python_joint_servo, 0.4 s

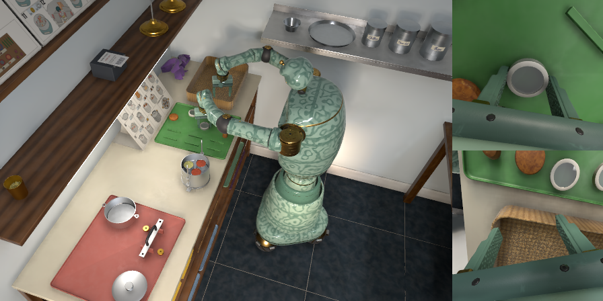R joints 99 34 -82 90 127 -117 -22, 558 -174 123, 0 1 -100, 90 44 0, 79. L joints 98 -1 -103 53 122 -93 19, 598 0 17, 0 1 -100, 89 46 1, 55. Torso joints 239. Base. Camera 33 1426 1556, 19 -63 -75, -94 -33 4
right.servo_j([1.725, 0.599, -1.439, 1.566, 2.216, -2.048, -0.376])
right.gripper.move(0.079)
left.servo_j([1.712, -0.021, -1.800, 0.917, 2.122, -1.615, 0.329])
left.gripper.move(0.055)
torso.move(0.239)
base.move(0.000, 0.000, 0.000)

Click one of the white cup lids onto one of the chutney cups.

right.servo_j([1.723, 0.598, -1.439, 1.564, 2.214, -2.047, -0.377])
left.servo_j([1.840, 0.090, -1.790, 1.075, 2.230, -1.699, 0.393])
left.gripper.move(0.045)
